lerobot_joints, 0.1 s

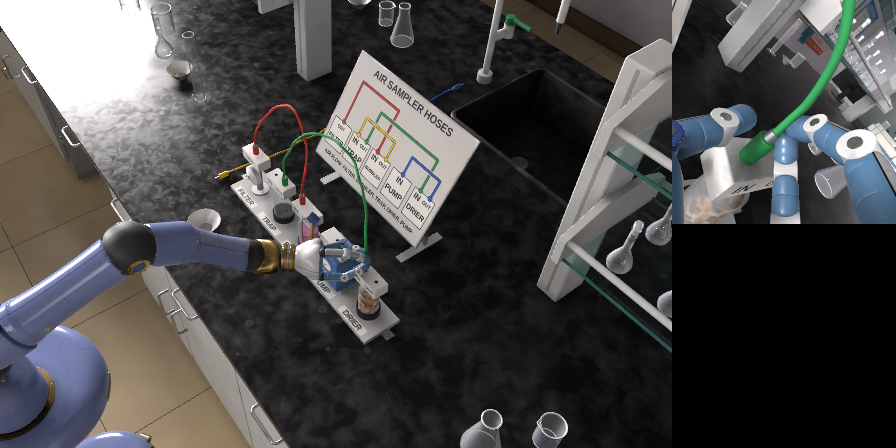R joints -16 60 12 81 40 -61 43, 801 165 1006, 98 -21 -4, -19 -95 25, 15, tips 0 -30 144, 8 6 148, -5 4 148. Torso joints 542. Base. Camera 587 -695 2152, 12 64 -76, 98 -18 0
{"j1.pos": -16.2, "j2.pos": 59.8, "j3.pos": 11.6, "j4.pos": 81.3, "j5.pos": 39.8, "j6.pos": -61.3, "j7.pos": 43.0, "grip.pos": 11, "thumb_x.pos": 0.0, "thumb_y.pos": -30.5, "thumb_z.pos": 143.7, "index_x.pos": 8.3, "index_y.pos": 5.6, "index_z.pos": 147.5, "middle_x.pos": -4.7, "middle_y.pos": 4.4, "middle_z.pos": 148.1, "t1.pos": 541.8, "forward.pos": 0.0, "left.pos": 0.0, "turn_left.pos": 0.0}

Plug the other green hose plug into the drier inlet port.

{"j1.pos": -16.3, "j2.pos": 59.8, "j3.pos": 11.6, "j4.pos": 81.3, "j5.pos": 39.7, "j6.pos": -61.4, "j7.pos": 43.0, "grip.pos": 13, "thumb_x.pos": 0.0, "thumb_y.pos": -36.4, "thumb_z.pos": 146.7, "index_x.pos": 6.6, "index_y.pos": 3.7, "index_z.pos": 146.6, "middle_x.pos": -6.7, "middle_y.pos": 3.4, "middle_z.pos": 147.1, "t1.pos": 541.8, "forward.pos": 0.0, "left.pos": 0.0, "turn_left.pos": 0.0}
